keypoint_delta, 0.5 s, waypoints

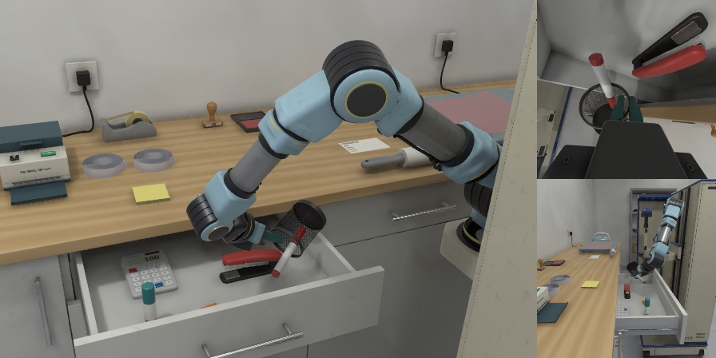R 28 661 1053, 50 58 65, -79 0 61, 8. Camera 1537, 1 44 90, 100 -2 0

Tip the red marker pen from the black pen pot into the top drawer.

R493512491502477516515477506
